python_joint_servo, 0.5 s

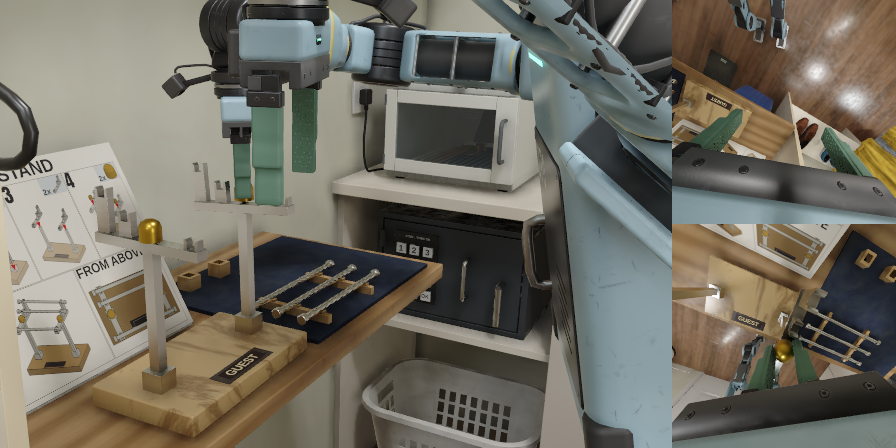R joints 100 32 -81 97 92 -99 -133, 467 -140 235, -3 2 -100, 31 -95 -2, 25. L joints 140 51 -106 127 -61 88 -108, 321 206 334, 0 0 -100, 0 100 0, 110. Torso joints 504. Base. Camera 181 787 462, 16 -95 -28, -98 -17 2
right.servo_j([1.745, 0.560, -1.409, 1.685, 1.605, -1.722, -2.327])
right.gripper.move(0.025)
left.servo_j([2.444, 0.883, -1.842, 2.213, -1.073, 1.540, -1.878])
left.gripper.move(0.110)
torso.move(0.504)
base.move(0.000, 0.000, 0.000)

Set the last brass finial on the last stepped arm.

right.servo_j([1.735, 0.561, -1.411, 1.687, 1.595, -1.716, -2.209])
right.gripper.move(0.000)
left.servo_j([2.443, 0.882, -1.842, 2.211, -1.074, 1.540, -1.879])
